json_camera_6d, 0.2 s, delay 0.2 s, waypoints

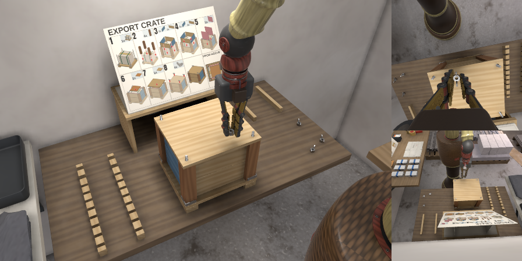R 103 -6 922, 3 74 67, -96 21 -20, 16. Base. Camera 917, -3 -74 -67
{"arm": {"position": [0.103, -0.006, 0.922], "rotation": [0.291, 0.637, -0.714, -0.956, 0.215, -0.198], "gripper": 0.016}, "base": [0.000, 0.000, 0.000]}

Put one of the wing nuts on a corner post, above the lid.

{"arm": {"position": [0.038, 0.013, 0.903], "rotation": [0.480, 0.580, -0.658, -0.877, 0.328, -0.350], "gripper": 0.000}, "base": [-0.001, 0.000, 0.000]}
